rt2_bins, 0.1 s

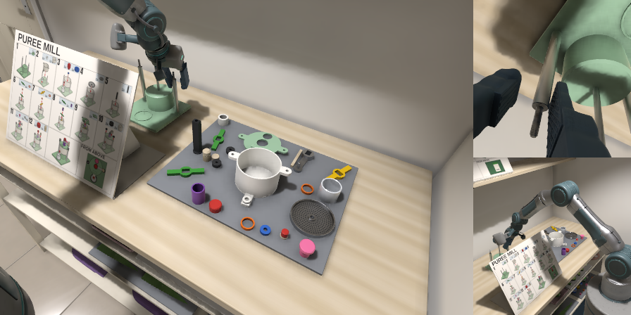R 771 75 116, 44 18 -88, -38 93 0, 32. Base. Camera 194 -509 546, 64 36 -68, 54 -84 6

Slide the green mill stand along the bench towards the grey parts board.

0 128 128 128 128 128 128 255 128 128 128
